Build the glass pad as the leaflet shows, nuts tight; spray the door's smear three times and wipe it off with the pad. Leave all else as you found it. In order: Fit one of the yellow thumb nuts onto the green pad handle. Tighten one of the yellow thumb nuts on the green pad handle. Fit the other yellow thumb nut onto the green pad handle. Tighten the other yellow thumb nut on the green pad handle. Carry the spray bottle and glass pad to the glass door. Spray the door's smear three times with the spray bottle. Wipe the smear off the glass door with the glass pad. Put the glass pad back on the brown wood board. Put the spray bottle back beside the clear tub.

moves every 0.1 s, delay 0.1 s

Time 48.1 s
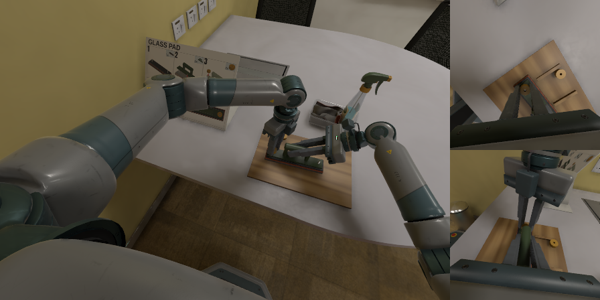C553 R559650364423558525530500595024e620623263 L546656368500600499579501561026e462584359 E522553

L499499499500580499500
L499499499500580499500
L499499500500581499500
L499499500500581499500
L499499499500581499500
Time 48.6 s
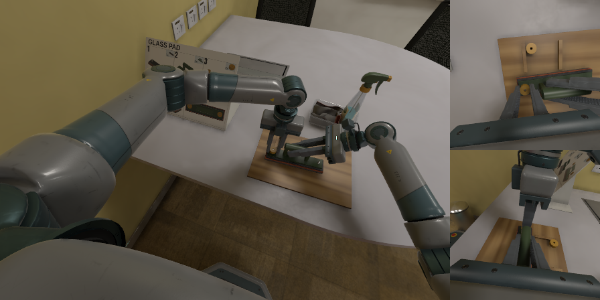C553 R559650364423558524530500595024e620623263 L546656368500600499592500461025e462579360 E522553

L499499499500580499500
L499499499499580499500
L499499499499580499500
L499499499499581499500
L499499499499581499500
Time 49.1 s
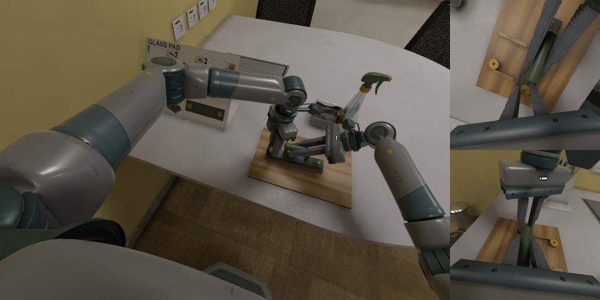C553 R559650364423558524530500595024e620623263 L546656368499600500510500400025e463575361 E522553

L499499499499581499500
L499499499499580499500
L499499499499580499500
L499499499499580500500
L499499499500581500500
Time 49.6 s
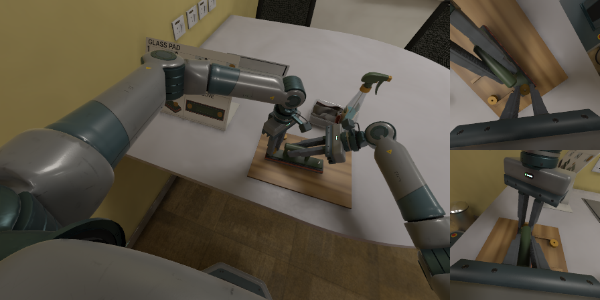C553 R559650364423558524530500595024e620623263 L546656368500600500417500444025e463572362 E522553

L499499499500581500500
L499499499500581500500
L499498499500580500500
L499498499500580500500
L499498499500579500500
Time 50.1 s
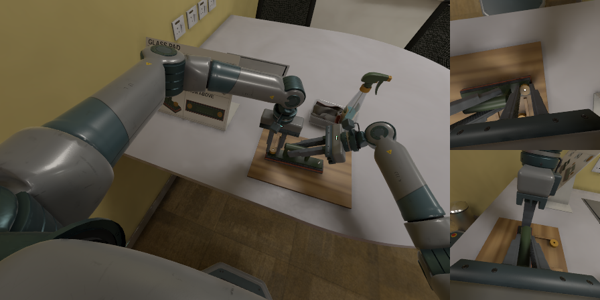C553 R559650364423558525530500595024e620623263 L546656368500600500411500545025e463569362 E522553

L499498500500562500500
hold
L499499499500518500500
L499499499
hold
